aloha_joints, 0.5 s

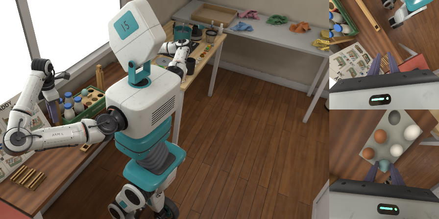R joints 97 70 -114 91 -87 73 72, 451 -445 46, 0 0 -100, -79 -62 0, 42. L joints 118 68 -80 122 -60 113 -44, 310 290 323, 0 0 -100, -96 28 0, 26. Torso joints 361. Base. Camera -592 800 1184, 42 -64 -64, -81 -59 6
[2.068, 1.186, -1.398, 2.137, -1.041, 1.981, -0.770, 0.20, 1.693, 1.217, -1.983, 1.582, -1.525, 1.275, 1.252, 0.33, 0.361, 0.000, 0.000, 0.000]

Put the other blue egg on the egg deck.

[2.067, 1.187, -1.398, 2.137, -1.042, 1.980, -0.771, 0.20, 1.817, 1.131, -1.939, 1.682, -1.481, 1.413, 1.197, 0.31, 0.361, 0.000, 0.000, 0.000]
